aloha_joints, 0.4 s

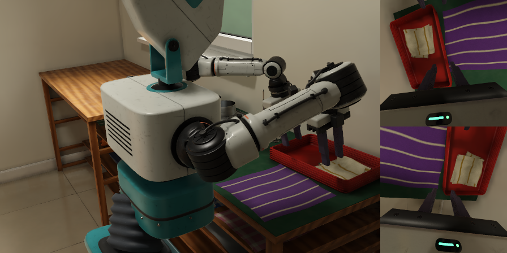R joints 112 15 -117 78 -74 69 -33, 573 -75 123, 21 0 -98, 98 1 21, 45. L joints 95 29 -91 84 88 -80 -35, 572 108 122, 21 -12 -97, -98 0 -21, 45. Torso joints 310. Base. Camera -364 -935 702, 44 83 -35, 87 -48 -5
[1.662, 0.503, -1.583, 1.462, 1.543, -1.391, -0.619, 0.35, 1.960, 0.257, -2.042, 1.356, -1.291, 1.204, -0.578, 0.36, 0.310, 0.000, 0.000, 0.000]

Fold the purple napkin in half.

[1.688, 0.549, -1.615, 1.606, 1.604, -1.548, -0.511, 0.35, 1.995, 0.321, -2.050, 1.531, -1.208, 1.240, -0.503, 0.36, 0.310, 0.000, 0.000, 0.000]
